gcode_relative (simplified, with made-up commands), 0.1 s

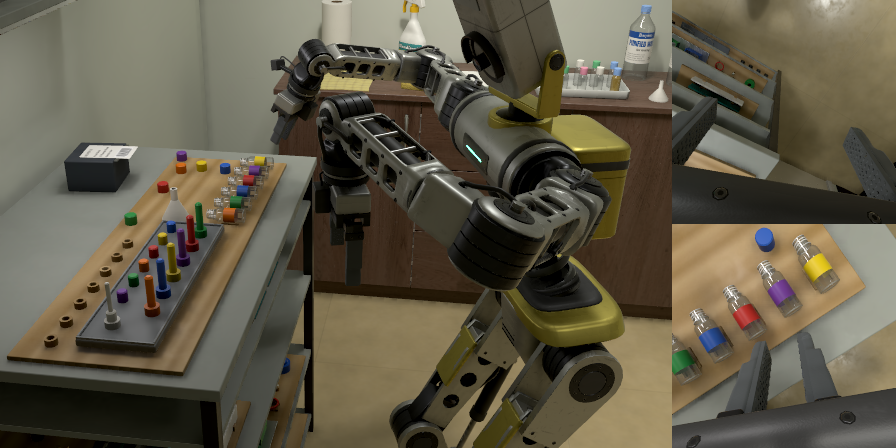R 378 -501 998, 34 -28 -90, -63 -78 0, 25. L 362 179 1061, 0 0 -100, 0 100 0, 110. Base. Camera 556 1155 1607, -16 -88 -45, -98 18 1

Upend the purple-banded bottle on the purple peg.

T1 G91 G1 X6.0 Y-4.5 Z-6.1 A-1.2 B-1.6 C2.5 S27.7
